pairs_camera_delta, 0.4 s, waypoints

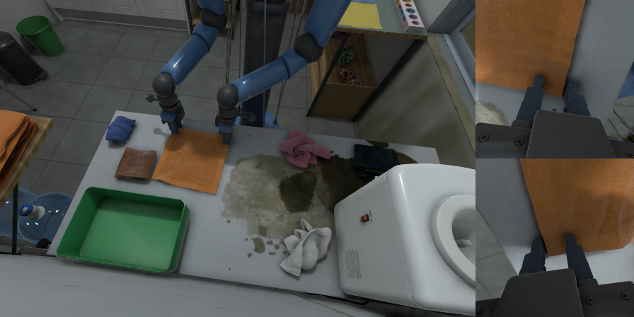R -259 -128 928, -4 53 85, -22 82 -53, 30. L -42 -85 912, -4 53 85, 21 -83 52, 30. Base. Camera 1540, 2 -46 -89

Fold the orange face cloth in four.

R: position x=+1 y=+2 z=+3 rotation rx=+0.0 ry=+0.0 rz=+0.1 | L: position x=+0 y=+2 z=+3 rotation rx=-0.1 ry=-0.1 rz=+0.1
